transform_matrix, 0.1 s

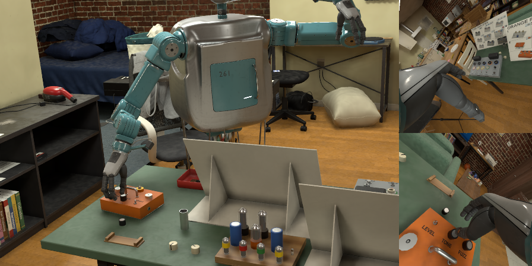R 375 -574 84, -1 0 -100, 56 -83 0, 29, tips 15 25 124, 24 69 125, 6 69 125. L 415 315 492, 0 0 -100, -100 0 0, 96, tips 15 12 123, 21 -106 124, 4 -106 125. Base. Camera 1996 -953 807, -88 37 -31, 41 91 -6
right matrix: 0.831 0.557 -0.007 0.375 0.557 -0.831 -0.004 -0.574 -0.008 0.000 -1.000 0.084; gripper: 0.029; thumb: 0.015 0.025 0.124; index: 0.024 0.069 0.125; middle: 0.006 0.069 0.125
left matrix: 0.000 -1.000 -0.001 0.415 -1.000 0.000 0.000 0.315 0.000 0.001 -1.000 0.492; gripper: 0.096; thumb: 0.015 0.012 0.123; index: 0.021 -0.106 0.124; middle: 0.004 -0.106 0.125
base: 0.000 0.000 0.000

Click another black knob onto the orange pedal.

right matrix: 0.831 0.556 -0.005 0.376 0.556 -0.831 -0.004 -0.574 -0.007 0.001 -1.000 0.075; thumb: 0.015 0.024 0.124
left matrix: 0.000 -1.000 -0.001 0.415 -1.000 0.000 -0.001 0.315 0.001 0.001 -1.000 0.492
